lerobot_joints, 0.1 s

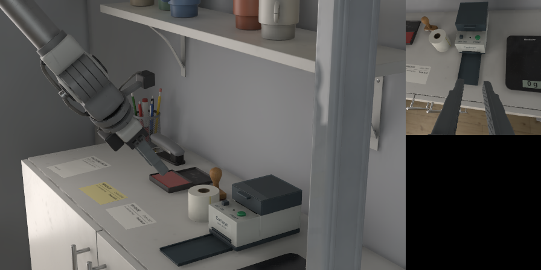R joints 107 13 -6 130 79 26 88, -66 -467 1101, 20 -61 -77, -98 -6 -20, 27. Torso joints 377. Camera -1090 57 1532, 81 -49 -31, -52 -85 -1
{"j1.pos": 107.0, "j2.pos": 12.6, "j3.pos": -6.3, "j4.pos": 129.7, "j5.pos": 78.9, "j6.pos": 26.4, "j7.pos": 87.8, "grip.pos": 34, "t1.pos": 377.5}

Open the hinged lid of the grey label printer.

{"j1.pos": 96.3, "j2.pos": 19.1, "j3.pos": -8.4, "j4.pos": 122.5, "j5.pos": 65.2, "j6.pos": 16.7, "j7.pos": 109.4, "grip.pos": 22, "t1.pos": 377.5}
